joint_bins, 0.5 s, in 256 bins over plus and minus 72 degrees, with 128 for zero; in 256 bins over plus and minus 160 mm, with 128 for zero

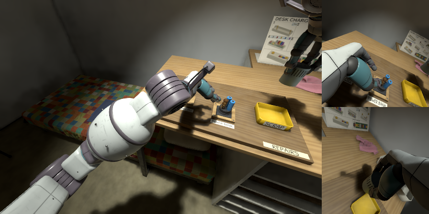R joints 12 115 28 112 -101 100 -64, 638 -549 210, -1 1 -100, 9 -100 -1, 48, tips 20 24 153, 31 92 155, 6 93 154. L joints 82 13 -53 125 24 -78 97, 622 -248 135, 1 -82 -57, -100 -2 0, 16, tips 21 -33 154, 23 -84 155, 9 -54 93. Torso joints 282. Base. Camera 259 -10 435, 72 -9 -69, -12 -99 0

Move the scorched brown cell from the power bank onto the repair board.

128 128 128 128 128 128 128 71 128 128 128 128 128 128 128 128 128 126 125 125 124 124 131 127 34 128 128 128 128 128 128 128 128 128 128 128 128 128
